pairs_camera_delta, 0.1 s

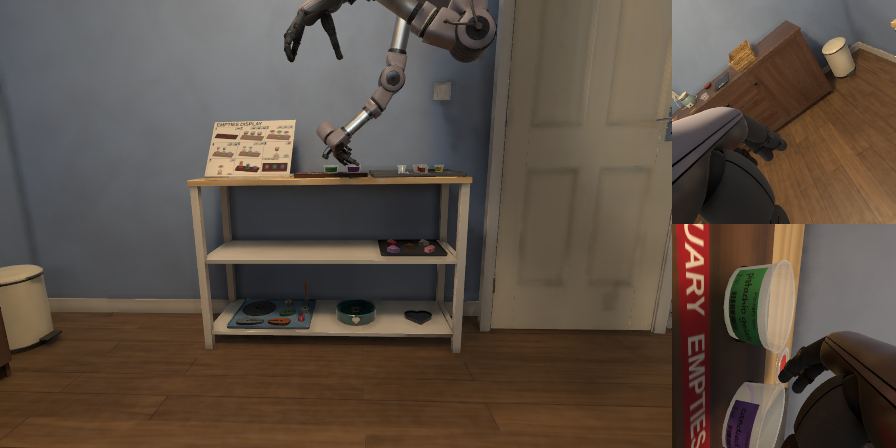R 73 -271 1594, 77 51 38, -34 -17 93, 80, tips 15 -1 124, 25 95 125, 5 94 125, -11 40 66, -27 38 59. L -51 -408 859, 2 98 20, 100 -1 -3, 96, tips 15 12 123, 26 -105 124, 5 -106 125, -16 -106 122, -40 -102 103. Base. Camera 913, -2 -98 -20

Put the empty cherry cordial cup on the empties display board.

R: position x=+22 y=-23 z=+4 rotation rx=-0.4 ry=-5.9 rz=-0.8 grip=-1 thumb thumb_x=+0 thumb_y=+0 thumb_z=+0 index index_x=+0 index_y=-1 index_z=+0 middle middle_x=+0 middle_y=+0 middle_z=+0 ring ring_x=+0 ring_y=+0 ring_z=+0 little little_x=+0 little_y=+0 little_z=+0 | L: position x=+1 y=+0 z=+0 | base forward=+0 left=+0 turn_left=+0.0
